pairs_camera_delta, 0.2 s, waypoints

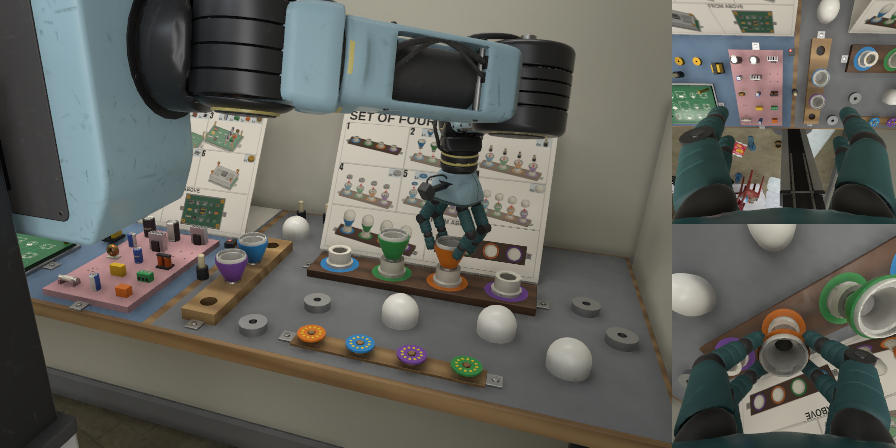R 196 35 936, -1 93 37, -68 -28 68, 38, tips 19 -27 130, 19 27 130, -19 26 131, -19 -27 131. L -265 -219 922, -1 93 37, 94 13 -30, 112, tips 19 66 131, 19 -66 131, -19 -66 131, -19 66 131. Base. Camera 469, 1 -93 -38

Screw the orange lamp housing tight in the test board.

R: position x=+0 y=+0 z=+1 rotation rx=+0.0 ry=+0.5 rz=+0.2 grip=-9 thumb thumb_x=+0 thumb_y=+1 thumb_z=+0 index index_x=+0 index_y=-2 index_z=+0 middle middle_x=+0 middle_y=-2 middle_z=+0 ring ring_x=+0 ring_y=+2 ring_z=+0 | L: position x=+0 y=+0 z=+0 | base forward=+0 left=+0 turn_left=+0.0
